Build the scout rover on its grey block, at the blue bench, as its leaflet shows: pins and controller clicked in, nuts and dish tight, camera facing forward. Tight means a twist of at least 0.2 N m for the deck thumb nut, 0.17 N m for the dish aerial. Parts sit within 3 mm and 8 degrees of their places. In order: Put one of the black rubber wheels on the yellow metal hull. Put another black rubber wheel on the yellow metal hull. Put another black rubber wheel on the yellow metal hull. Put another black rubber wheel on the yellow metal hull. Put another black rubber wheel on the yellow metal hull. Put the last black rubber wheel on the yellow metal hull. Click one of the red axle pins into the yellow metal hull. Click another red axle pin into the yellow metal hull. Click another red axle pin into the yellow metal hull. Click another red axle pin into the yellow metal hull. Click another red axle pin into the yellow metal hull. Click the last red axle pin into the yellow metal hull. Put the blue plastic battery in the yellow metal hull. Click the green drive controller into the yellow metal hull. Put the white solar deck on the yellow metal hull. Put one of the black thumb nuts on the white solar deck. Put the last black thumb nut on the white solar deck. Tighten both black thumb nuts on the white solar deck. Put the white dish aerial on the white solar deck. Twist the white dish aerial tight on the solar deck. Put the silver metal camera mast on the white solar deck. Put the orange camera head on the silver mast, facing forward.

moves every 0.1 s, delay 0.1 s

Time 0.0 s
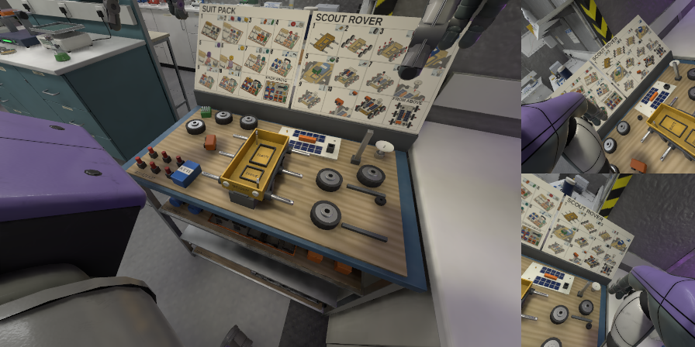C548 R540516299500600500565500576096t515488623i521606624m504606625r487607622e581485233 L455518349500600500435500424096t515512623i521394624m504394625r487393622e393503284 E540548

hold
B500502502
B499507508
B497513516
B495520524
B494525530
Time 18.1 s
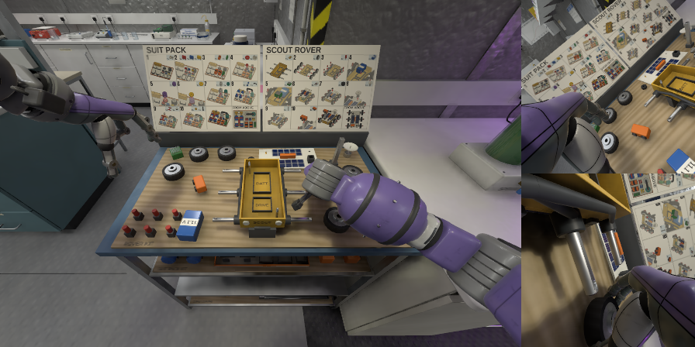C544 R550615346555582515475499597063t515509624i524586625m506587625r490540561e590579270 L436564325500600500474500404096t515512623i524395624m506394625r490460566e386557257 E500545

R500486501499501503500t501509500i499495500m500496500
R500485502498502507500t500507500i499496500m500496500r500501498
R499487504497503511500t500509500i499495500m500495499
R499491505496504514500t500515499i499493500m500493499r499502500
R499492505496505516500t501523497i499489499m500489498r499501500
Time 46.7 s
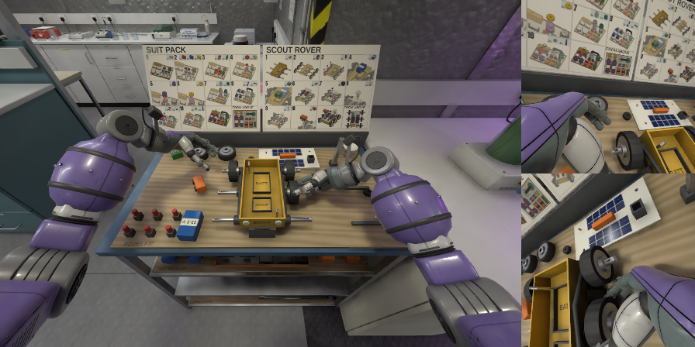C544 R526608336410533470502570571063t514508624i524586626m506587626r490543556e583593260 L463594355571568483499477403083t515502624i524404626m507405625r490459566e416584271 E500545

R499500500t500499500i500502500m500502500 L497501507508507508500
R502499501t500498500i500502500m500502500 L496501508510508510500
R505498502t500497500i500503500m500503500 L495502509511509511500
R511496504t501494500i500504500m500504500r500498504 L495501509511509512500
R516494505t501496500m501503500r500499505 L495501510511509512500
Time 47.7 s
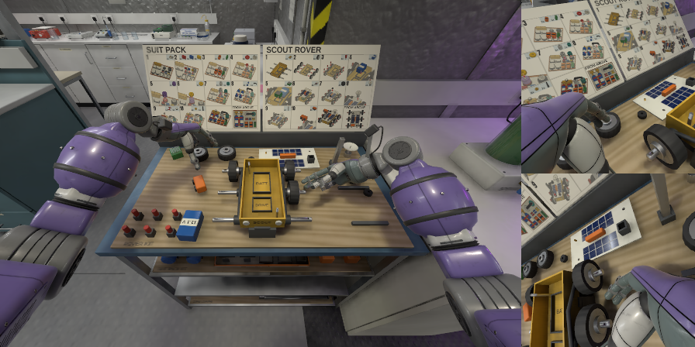C544 R538602337410533470502570571076t515501624i524592626m506592626r490541564e588589261 L457597365535594496470507405092t515507624i524400626m507400625r490459566e415578276 E500545

R512488492 L496502508511509512500
R506493495 L495503508511510512500
R502498499 L495503508511510511500
L495503509511509511500
L495503509511509512500
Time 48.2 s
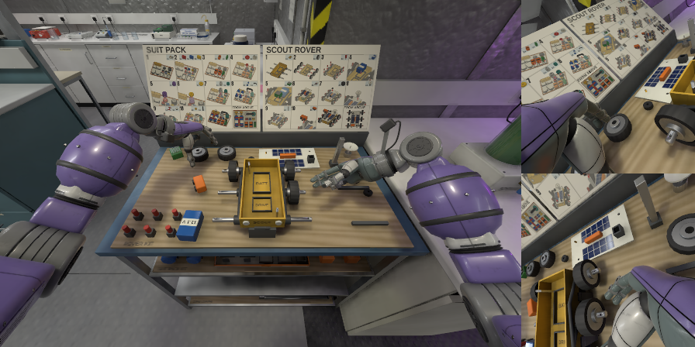C544 R542597334410533470502570571076t515501624i524592626m506592626r490541566e592587259 L454598370515598512451518415092t515507624i524400626m507400625r490459566e415577276 E500545

L495503508511510512500
L495503508511510511500
L495503508512509512500
L495504508512509512500
L495504508511510512500
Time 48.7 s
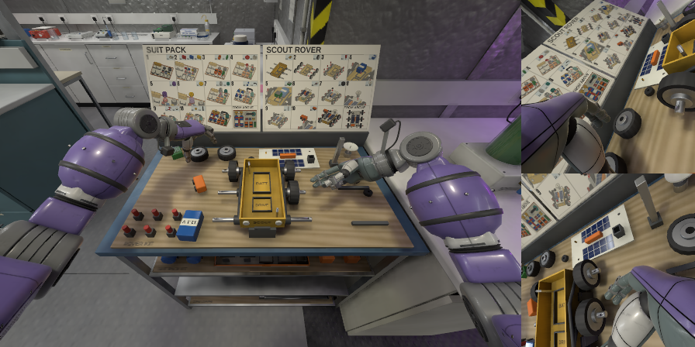C544 R542597334410533470502570571076t515501624i524592626m506592626r490541566e592587259 L451600375497595532433522429092t515507624i524400626m507400625r490459566e414576276 E500545

L495504508511510512500
L495504508511509512500
L494504508511509512500
L494504508511510511500
L494505508511510511500
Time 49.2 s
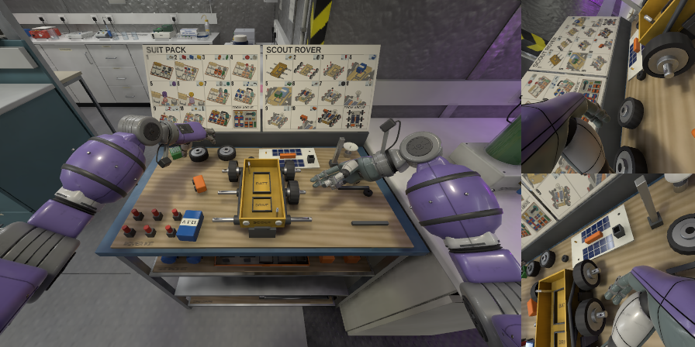C544 R542597334410533470502570571076t515501624i524592626m506592626r490541566e592587259 L448601380485584551417518446092t515507624i524400626m507400625r490459566e413576275 E500545

L494506508511509512500
L495506509511509512500
L495506508511510512500
L494507508511510511500
L494510507510508510500
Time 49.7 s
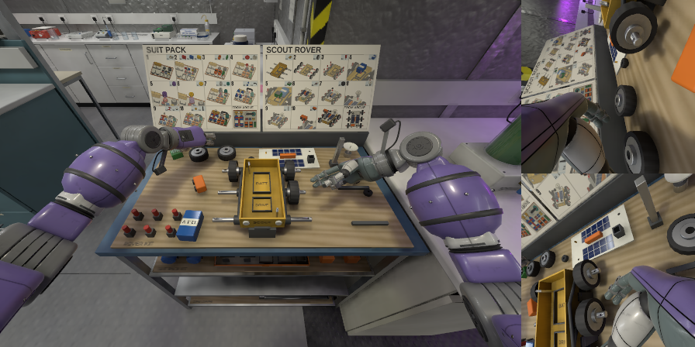C544 R542597334410533470502570571076t515501624i524592626m506592626r490541566e592587259 L445603385479570569407509463092t515507624i524400626m507400625r490459566e412576275 E500545

L495512506508507508500
L497514504505505506500
L499515502503503504500
L500510501
hold
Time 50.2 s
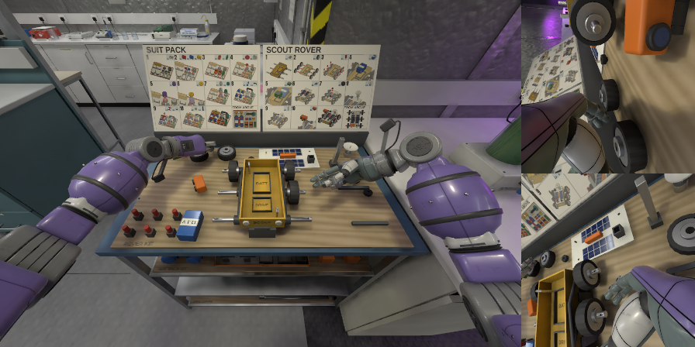C544 R542597334410533470502570571076t515501624i524592626m506592626r490541566e592587259 L443610388479557579403500475092t515507624i524400626m507400625r490459566e413578274 E500545

hold
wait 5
R499500500
hold
hold
hold
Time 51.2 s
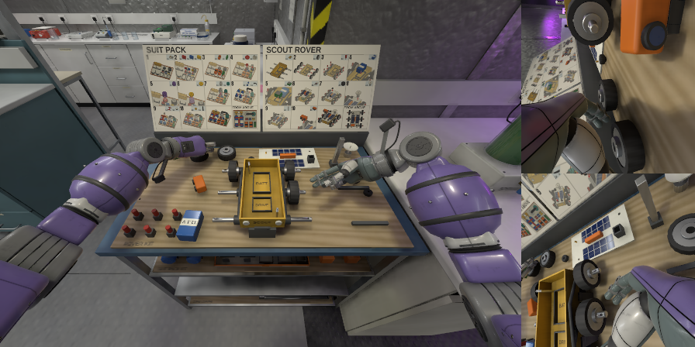C544 R542597334410533470502570571076t515501624i524592626m506592626r490541566e592587259 L443610388479557579403500475092t515507624i524400626m507400625r490459566e413578274 E500545

L500506500t500494500i500505500m500505500
L500512500t500489500i500511500m500511500
L500515499t500488500i500511500m500512500
L500513499t500489500i500510500m500511500
L500509500t500490500i500504500m500505499
Lt501476498i499511500m500511498r500500497
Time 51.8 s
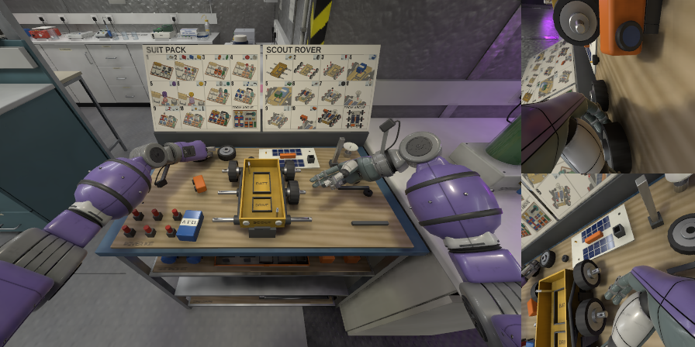C544 R542597334410533470502570571076t515501624i524592626m506592626r490541566e592587259 L442615388479557579403500475068t515494625i524412626m506412625r490459566e415579274 E500545

Lt503462493i499518499m499518497
L500502500500500500500t504458491i499520498m499520496
Li499522497m500522495r500500497
Lt504463493i499520498m500520497
Lt504470495i499516499m500516498r500500497
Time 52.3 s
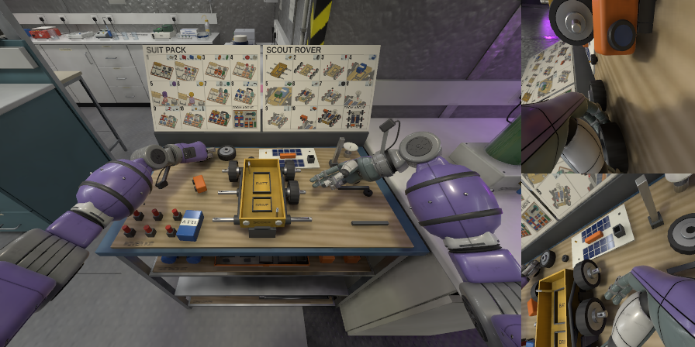C544 R542597334410533470502570571076t515501624i524592626m506592626r490541566e592587259 L442616388479557580403500474063t514491625i524414626m506413625r490459562e415580274 E500545

Lt503476497i499511499m500512498r500499497
L500500499t503484499i499507500m500508499
L500493499499500499500t503489500i500505500m500506500r500499497
L500484498499499498500t502491500i500504500m500506500
L502477494498497495500t500488499i500506500r500499498
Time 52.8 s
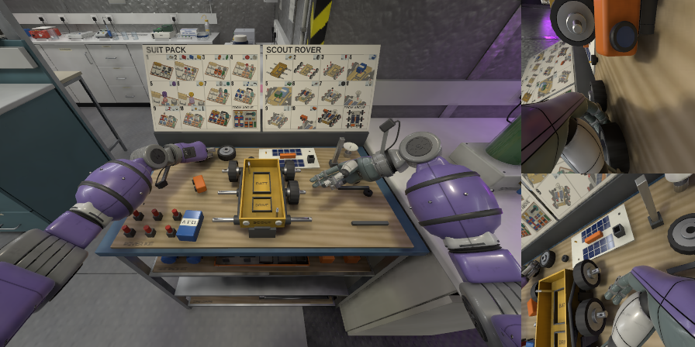C544 R542597334410533470502570571076t515501624i524592626m506592626r490541566e592587259 L443615388479558579403500474064t516493625i524414625m506413625r490458558e414579274 E500545

L505475488496495491500t499479498i499510500m500510499r500499500
L506476484494494487500t500468495i499515499m500516497
L506478483493493486500t501467495i499516499m500517497
L507480482492492485500t501469495m500516497r500500499
L507482481493492484500t501472496i499514499m499515497
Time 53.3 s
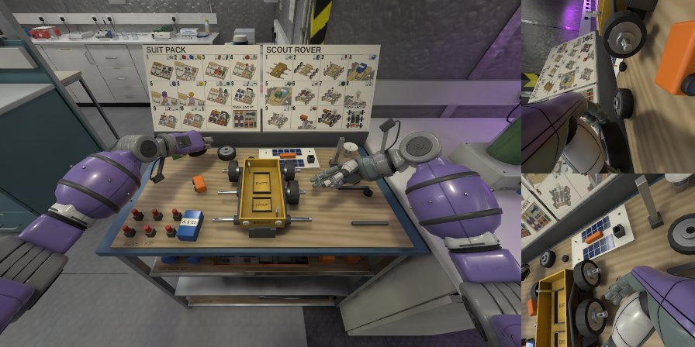C544 R542597334410533470502570571076t515501624i524592626m506592626r490541566e592587259 L445604382483566573407513467063t515492625i524414626m507414625r490457557e409579270 E500545

L506486481493492484500t501474496i498513499m499514497
L506489482493493485500t501476497i499512499m499512498
L507490481492492485500t500478498i499510500
L507492481492492484500t500481499i499509500m500509499
L507493481492492484500t500484499i499507500m500508499r500499500
